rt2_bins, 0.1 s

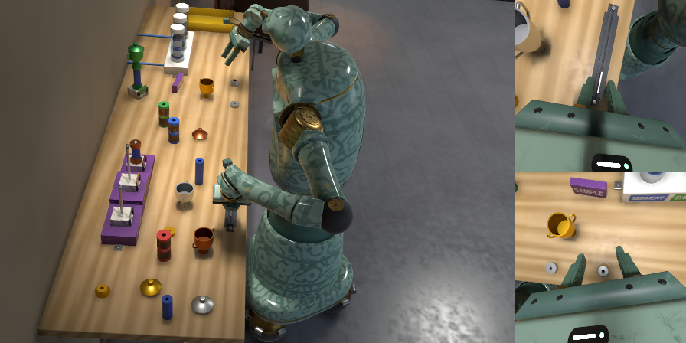R 340 -497 117, 49 13 -86, 26 -97 0, 54. L 288 319 66, -1 -49 -87, -100 0 1, 24. Base. Camera 314 1604 1259, -6 -77 -63, -100 0 9

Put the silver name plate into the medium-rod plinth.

0 128 128 128 128 128 128 129 128 128 125 128 128 128 200 128 128 128
